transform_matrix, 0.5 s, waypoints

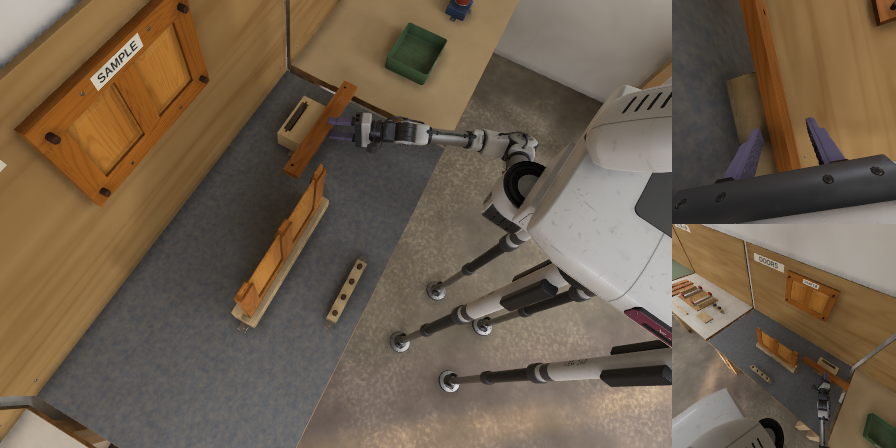R 780 -14 81, 85 49 -17, 18 3 98, 56. Base. Camera 386 633 1143, 16 -35 -92, -78 -61 9
matrix: -0.491 0.182 0.852 0.780 0.869 0.028 0.495 -0.014 0.066 0.983 -0.172 0.081; gripper: 0.056
base: 0.000 0.000 0.000

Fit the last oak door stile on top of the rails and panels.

matrix: -0.490 0.182 0.852 0.791 0.869 0.029 0.494 -0.007 0.065 0.983 -0.172 0.078; gripper: 0.016
